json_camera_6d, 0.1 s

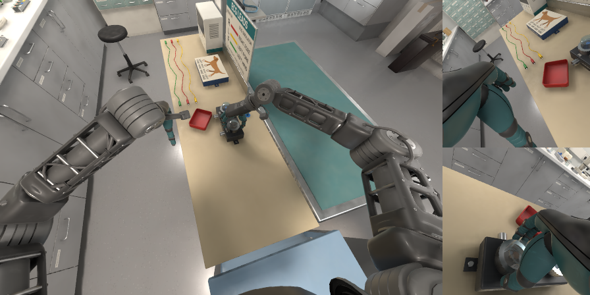R 56 -103 683, 1 46 89, -99 -13 8, 62, tips 15 8 124, 24 85 125, 6 85 125, -10 40 65. L -171 -67 498, 0 46 89, 29 85 -44, 96, tips 15 12 123, 21 -106 124, 4 -106 125, -13 -107 122. Camera 623, 0 -46 -89
{"right": {"position": [0.056, -0.103, 0.683], "rotation": [-0.150, 0.877, -0.457, -0.989, -0.130, 0.076], "gripper": 0.062, "thumb": [0.015, 0.008, 0.124], "index": [0.024, 0.085, 0.125], "middle": [0.006, 0.085, 0.125], "ring": [-0.010, 0.040, 0.065]}, "left": {"position": [-0.171, -0.067, 0.498], "rotation": [0.958, -0.255, 0.132, 0.287, 0.849, -0.444], "gripper": 0.096, "thumb": [0.015, 0.012, 0.123], "index": [0.021, -0.106, 0.124], "middle": [0.004, -0.106, 0.125], "ring": [-0.013, -0.107, 0.122]}}

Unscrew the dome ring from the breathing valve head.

{"right": {"position": [0.056, -0.103, 0.683], "rotation": [-0.471, 0.785, -0.402, -0.882, -0.420, 0.215], "gripper": 0.061, "thumb": [0.015, 0.008, 0.124], "index": [0.024, 0.085, 0.125], "middle": [0.006, 0.085, 0.125], "ring": [-0.010, 0.040, 0.066]}, "left": {"position": [-0.171, -0.067, 0.498], "rotation": [0.958, -0.254, 0.133, 0.287, 0.849, -0.444], "gripper": 0.096, "thumb": [0.015, 0.012, 0.123], "index": [0.021, -0.106, 0.124], "middle": [0.004, -0.106, 0.125], "ring": [-0.013, -0.107, 0.122]}}
